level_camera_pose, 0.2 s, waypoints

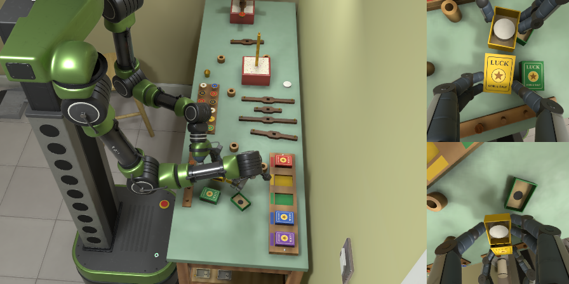R 96 1429 994, -22 97 12, -48 0 -88, 38, tips 0 -28 145, 12 28 146, -12 28 146. L -5 1440 1043, 36 92 -16, -40 0 -92, 43, tips 0 30 145, 12 -30 146, -12 -30 147. Base. Camera 2259, 0 77 63, 100 0 0
R524857498478597512452500412038t500500500i500500500m500500500 L499860511536592484460500408043t500500500i500500500m500500500 B500500500

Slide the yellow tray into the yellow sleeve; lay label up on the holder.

R523858499478597512452500412024t500509498i500492498m500493498 L499860511536592485460501408028t500491498i500508498m500509498
